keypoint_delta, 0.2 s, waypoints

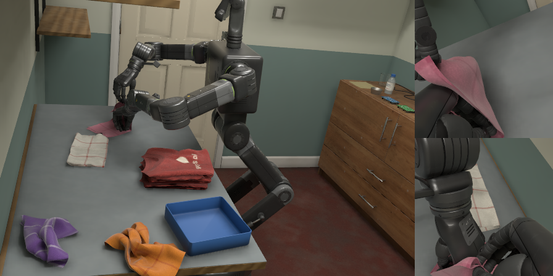R -265 649 1786, 3 100 2, -57 3 -82, 0, tips 17 42 122, 21 57 125, 4 57 124, -12 54 122, -28 55 110. L -254 768 1763, 2 99 14, 69 9 -72, 0, tips 12 -49 123, 21 -47 125, 4 -55 125, -12 -47 121, -27 -49 109. Base. Camera 784, 5 40 92, 99 -13 0

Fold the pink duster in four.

R500500500t500507498i500494498m500497499r500500500l500501500 L500501500500500500500500500t505483492i499509496m500507497r500500500l500500500 B500500500
